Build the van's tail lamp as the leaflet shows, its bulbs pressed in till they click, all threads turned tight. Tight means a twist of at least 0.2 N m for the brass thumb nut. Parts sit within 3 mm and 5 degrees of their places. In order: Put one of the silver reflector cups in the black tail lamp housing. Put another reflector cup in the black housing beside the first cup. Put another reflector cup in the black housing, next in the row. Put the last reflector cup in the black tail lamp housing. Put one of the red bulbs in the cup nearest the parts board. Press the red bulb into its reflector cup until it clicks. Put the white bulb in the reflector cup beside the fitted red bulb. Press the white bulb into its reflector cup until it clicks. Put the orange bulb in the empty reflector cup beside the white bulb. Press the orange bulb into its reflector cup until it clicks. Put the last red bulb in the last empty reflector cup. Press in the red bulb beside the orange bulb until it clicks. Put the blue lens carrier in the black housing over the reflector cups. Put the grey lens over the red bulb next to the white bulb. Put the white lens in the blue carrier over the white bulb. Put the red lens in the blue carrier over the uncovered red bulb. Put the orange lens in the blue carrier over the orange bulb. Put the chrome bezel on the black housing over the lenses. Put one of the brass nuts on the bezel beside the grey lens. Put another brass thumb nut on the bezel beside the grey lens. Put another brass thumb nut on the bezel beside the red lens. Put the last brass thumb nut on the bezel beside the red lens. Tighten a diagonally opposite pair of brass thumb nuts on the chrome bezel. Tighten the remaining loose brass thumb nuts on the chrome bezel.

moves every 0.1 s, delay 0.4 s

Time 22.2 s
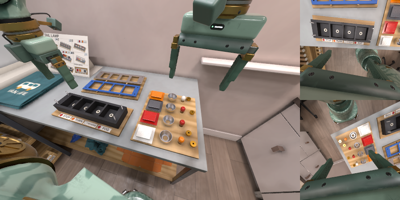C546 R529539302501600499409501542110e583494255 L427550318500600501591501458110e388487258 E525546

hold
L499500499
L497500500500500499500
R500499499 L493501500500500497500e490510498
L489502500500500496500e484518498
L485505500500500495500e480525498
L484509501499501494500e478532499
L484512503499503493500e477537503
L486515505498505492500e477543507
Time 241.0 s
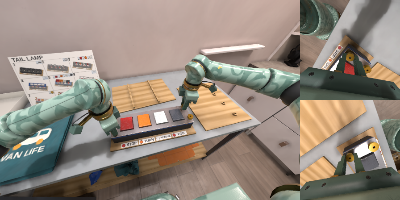C546 R544602335500600500474500403023e609549302 L461602300500600500456500590023e399566270 E486546

R502499500500500499500 L498499500501500501500
hold
hold
R502499500500499499510 L498499500500499501510
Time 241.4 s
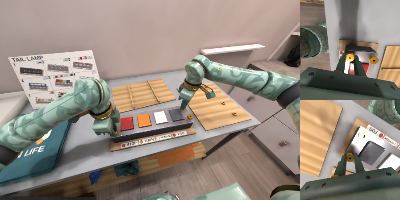C546 R544602336500600500440500420023e609550302 L461602300500600500492500600023e400570269 E486546

R503499500500499499509 L498499500500499501509
hold
L500499499
R499500500500496500500 L501499499500496500500
R499500500500479500500 L501499499500477500500
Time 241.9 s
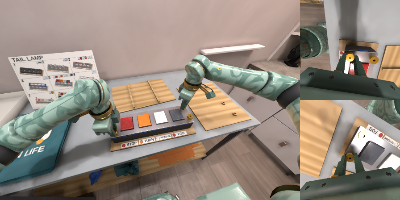C546 R544602336500600500440500420033e609550302 L461602300500600500492500600033e400570269 E486546

R500499499500459500500 L500499500500457500500
R500499499500450500500 L500499500500447500500
R500499499500449500500e500489501 L500499499500446500500e495483502
R500499499500448500500 L500499499500445500500
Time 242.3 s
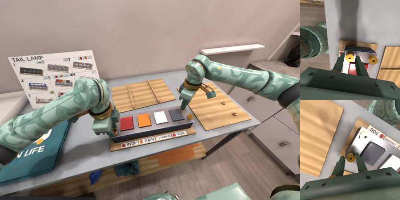C546 R545602336501600500446500416032e609550302 L461602300500600500485500599032e399568270 E486546

R500499500500448500500 L500500499500445500500
R500500499500448500500 L500500499500445500500
R500499499500449500500 L500499500500445500500e498484503
R500499499500449500500 L500499499500445500500
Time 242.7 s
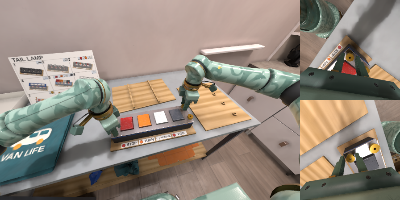C546 R545602336501600500516500401032e609546302 L461602300499600500420499560032e397560271 E486546

R500499500500449500500 L500499499500446500500
R500499500500448500500 L500499499500445500500
R500499499500448500500e500490500 L500499499500446500500
R500499499500448500500 L500500499500445500500
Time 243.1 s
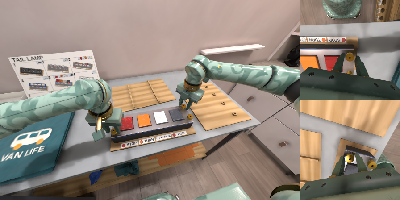C546 R545602336501600500581499441032e609543302 L461602300499600500402499481032e395552272 E486546

R500499500500449500500 L500500499500445500500e501487501
R500500500500449500500 L501499499499446500500
R500500499500448500500 L500499500500445500500
R500499499500448500500 L500499500500445500500
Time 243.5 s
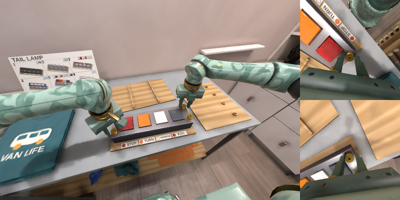C546 R545602336501600500599499515032e609539303 L460602300499600500448500415032e395544272 E486546

R500499499500448500500 L500499499500445500500
R500499500500449500500 L500499499500446500500
R500499500500448500500 L500500499500446500500
R500499499500448500500 L500500499500445500500e502487500
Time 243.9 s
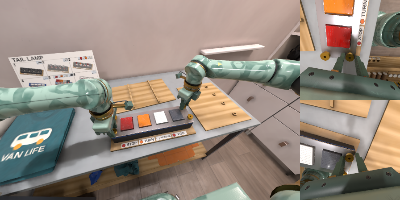C546 R545602336501600500560499580032e608537303 L460602300499600500528500404032e396538273 E486546

R500499499500448500500 L500499499500445500500
R500499500500449500500e497491501 L500499499500446500500
R500499500500452500500 L500499500500449500500
R500499500500470500500 L500500499500468500500
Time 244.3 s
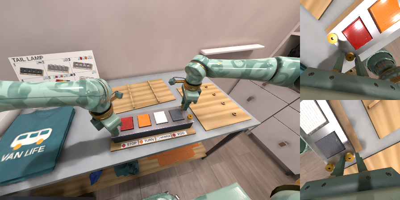C546 R545602336501600500486500599032e608535303 L460602300499600500589501455032e397531273 E486546

L500500499500488500500
hold
R500499499500500500500 L501499500
hold
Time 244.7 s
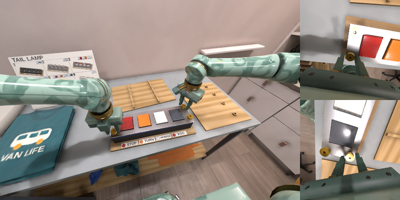C546 R545602336501600500424500566032e608532303 L460602300500600500596500529032e398524273 E486546

R500500500500500500482 L500499500500501500482
R500500500
hold
hold
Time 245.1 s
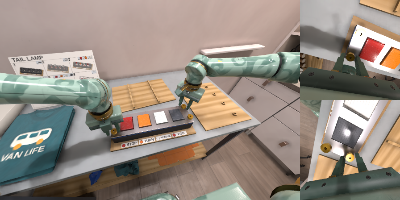C546 R545602336501600500422500563032e608532303 L461602300500600500594500533032e399524273 E486546

hold
hold
R500500499500504500500 L500500499500503500500
R500500499500522500500 L500500499500519500500
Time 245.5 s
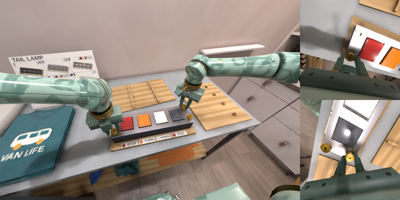C546 R545602336501600500422500563023e608532303 L461602300500600500595500533030e399524273 E486546

R500500499500542500500 L500499499500537500500
R500500500500551500500 L500499499500545500500
R500500500500553500500 L500499499500546500500
R500500500500553500500 L500499499500546500500
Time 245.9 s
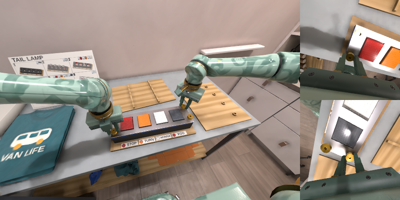C546 R545602336501600500426500568023e608532303 L461602300500600500596500527024e398525273 E486546

R500500500500550500500 L500499499500547500500
R500500500500532500500 L500499499500546500500
L501499500500546499500
L501499500500546499500e497517499
